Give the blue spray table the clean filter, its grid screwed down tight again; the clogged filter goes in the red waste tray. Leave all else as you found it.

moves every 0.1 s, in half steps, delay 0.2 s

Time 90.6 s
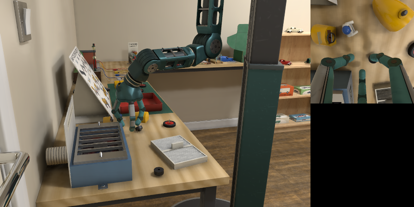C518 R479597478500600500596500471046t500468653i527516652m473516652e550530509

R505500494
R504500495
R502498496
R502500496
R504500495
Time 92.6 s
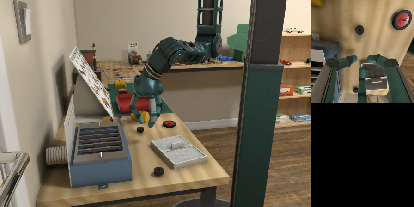C518 R499587457500600500598500480029t500477652i520511652m480511652e550530510

R577502425499490498500t500498501i502501502m498501502
R563502437500492497500t500501500i498499500m501499500
R545500453499494498500t500497501i503502502m497502502
R524500475499496498500t500498501
hold
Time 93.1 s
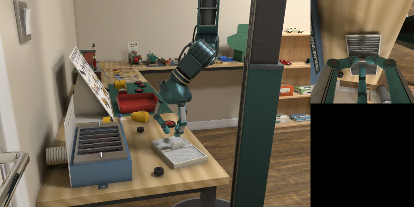C518 R517587439500600500599500489023t500480652i517510651m483510651e548530502

hold
hold
hold
hold
R495516503t500502499i498499499m502499499
R491532509t500506498i493496497m507496497
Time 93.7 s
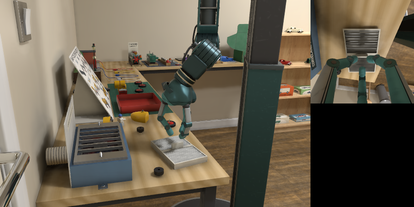C518 R518587438500600500599500489027t500478653i519511652m481511652e548530501

R495534506t500502499i498499499m502499499
R500526503t500504499i495497498m505497498
R500524500t500498501i503502502m497502502
R500522500
R500512500t500497501
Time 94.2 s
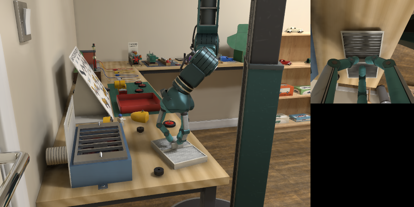C518 R517594439500600500599500489017t500482651i514508650m486508650e548530502

R500504500
hold
hold
Rt500502500i498499500m502499500
Rt500504500i496498500m504498500
Rt500504500i496497500m504497500
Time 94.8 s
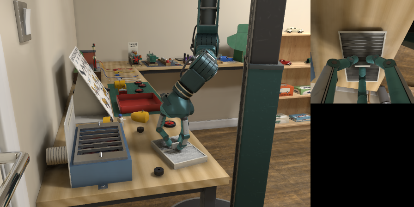C518 R517596439500600500599500489024t500480652i517510653m482510652e548530501

Rt500504500i495497500m504497500
Rt500504500i495497500m504497500
Rt500504500i495497500m505497500
Rt500504501i495497500m505497500
Rt500504500i500500499m500500499
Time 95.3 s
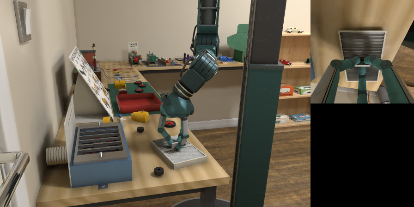C518 R517596439500600500599500489011t500486652i511506653m488507653e548530501

Rt500505500
Rt500507499
hold
Rt500503498i497498499m505497498
Rt500506496i491495495m512493494
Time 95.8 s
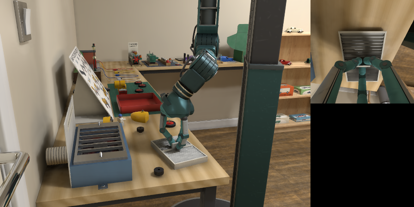C518 R517596439500600500599500489008t500492653i511506652m486508653e548530501

Rt500510493i485491491m518490489
Rt500512493i486492491m518490489
Rt500511494
Ri488494493
Rm517490490
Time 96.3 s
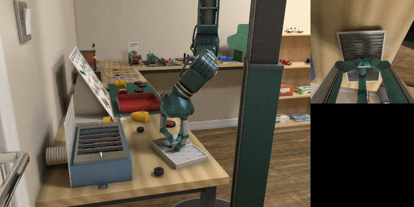C518 R517596439500600500599500489002t500493651i507504650m488507652e548530501

hold
R497496500
R486482505500504500500
R470470509500510500500
R437476518500520500500
R409490528500528500500
R408504529500528500500
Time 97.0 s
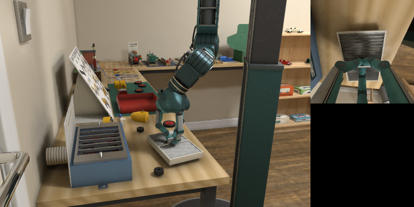C518 R510592441501600500598499482002t500493651i507504650m488507652e547530501

R426512523501522502500
R458520513501514502500
R486524505t499510494i488495493m517489489
R500516500t499510494i488495493m517489489
Rt499510494i488495493m517489489
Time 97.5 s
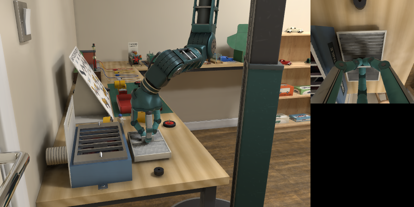C518 R494596446501600500594499465002t500493651i507504650m488507652e543529497

Rt499510494i488495493m517489489
Rt499510494i488495493m517489489
Rt499507496i491496495m513491492
R500500500t500503499i497499499m505497498
Rt500499500i501500500m499500500
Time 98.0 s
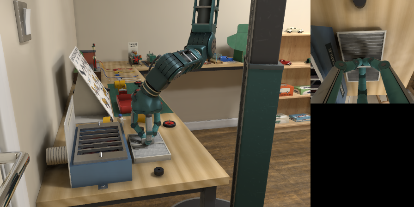C518 R494596446500600500594500465003t500493651i507504650m488507652e543529497

Rt500499500i501501500
Rt500498499i502501499m499501499
Rt500498500i502501500m499501500
Rt500492500i506503500m496502499
Rt500486501i511506502m491505500
Rt500483501i515509502m487507500
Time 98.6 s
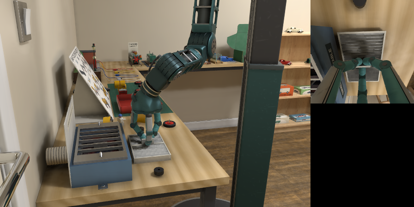C518 R494596446500600500594500465009t500490651i510506650m485509653e543529497

Ri511507501m491505500
Rt500493500m496502500
hold
hold
hold
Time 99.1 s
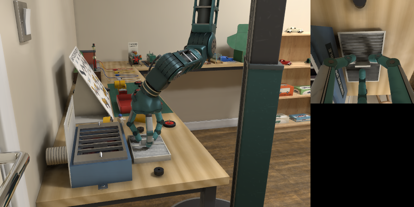C518 R494596446500600500594500465041t500471652i524514652m474515652e543529497

R500496500
R500480500
R500462500
R496448498
R487442495
R459444480500498500500
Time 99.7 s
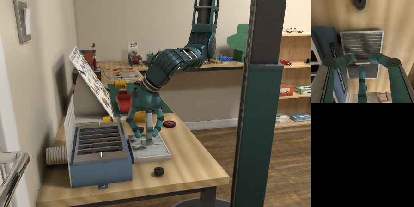C518 R494591446500600500594500465042t500471652i525514652m474515652e543529497

R431452468
R412470460500498500500
R406490454500496500500
R407500456
R414502458501498502500
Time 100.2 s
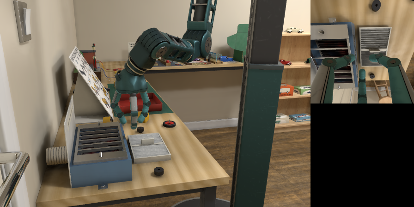C518 R478579439501600500594499467042t500471652i525514652m474515652e532525484

R434508469
R457514481498498501500
R480510492
R495502496
R502500499
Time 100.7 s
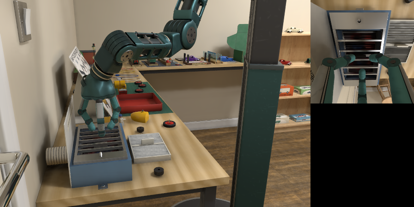C518 R460581431501600500595499469042t500471652i525514652m474515652e520517474

hold
hold
hold
Rt500504502i496498501m493504501
hold
Rt500505501
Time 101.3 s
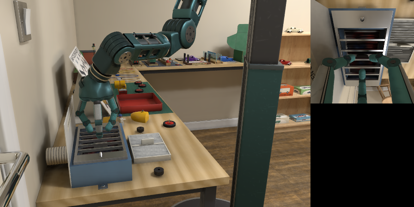C518 R460581430500600500595499469042t500471653i524514652m473516652e520518474

Rt500508499i496498501m494503500
Rt500509499i496498501m494503500
Rt500507499i496497500m494503500
Ri494497499m494503500
Rm494503500
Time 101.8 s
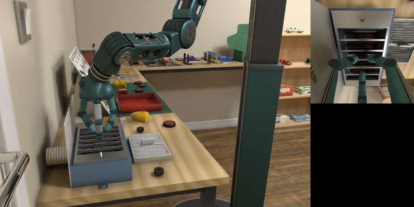C518 R460581430500600500595499469038t500482653i519511654m464521653e520518474

Rm495503499
hold
hold
hold
R500512500501500502500
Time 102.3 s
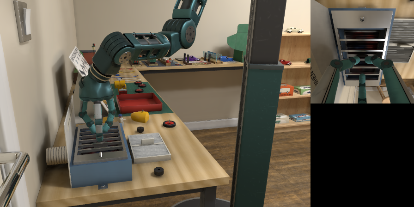C518 R460581430500600500595499469038t500484653i514508653m457525652e520518474

R500524500
R500526500
R499522498
R500512500
hold
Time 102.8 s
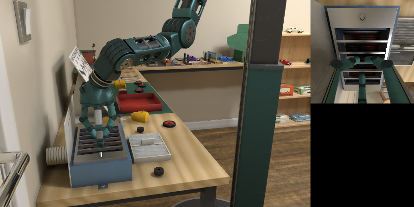C518 R460586430500600500595500469038t500484653i514508653m457525652e519517474

hold
hold
Rt500504500i497498500m502499501
Rt500506500i495497500m504498501
Rt500506500m504498500
Rt500506500i495497500m505497500
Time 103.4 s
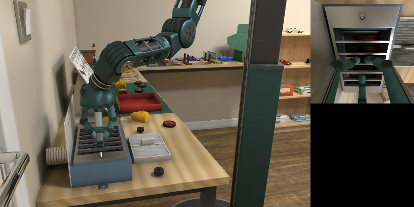C518 R460587430500600500595500469033t500487653i512507653m458524653e520517474

Rt500506500i495497500m505497500
R500500500t500501500i495497500m501500500
Rt500508496i490494494m510494498
Rt500521486i475485479m529483489
Rt500532475i464479461m544475476
Rt500533472i462478456m547473472
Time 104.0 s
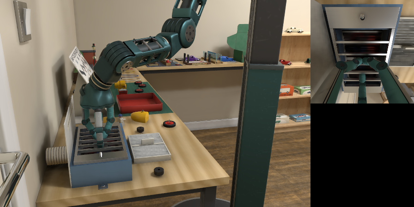C518 R460587430500600500595500469022t500493653i506504653m462522653e520517474

Rt500533473i462478457
hold
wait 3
R500496500
hold
hold
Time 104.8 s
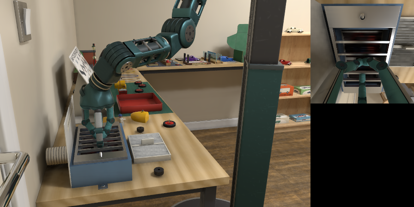C518 R460587430500600500595500469019t500495651i505503651m463521652e520517474

hold
R500496500
R497492500
R497480500
R500470500
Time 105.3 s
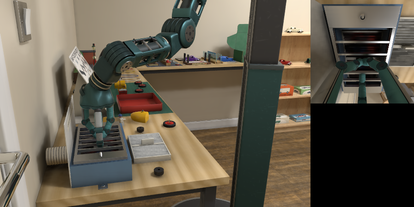C518 R460586430500600500595500469019t500495651i505503651m463521652e519517474

R503464500
R507464500
R532470507
R563480512
R585490516
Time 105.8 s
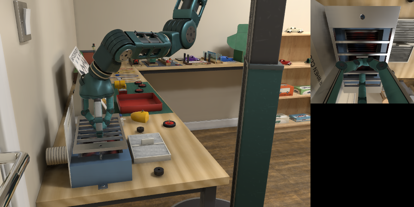C518 R462578431500600500595500469019t500495651i505503651m463521652e522519476

R593494517
R596496517
R596498517
R596500517
R595500516
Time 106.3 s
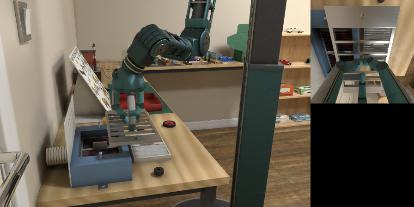C518 R487577435499600500595501469019t500495651i505503651m464521652e537526486

R595500516
R595500516
R596504517
R593512517
R584532514
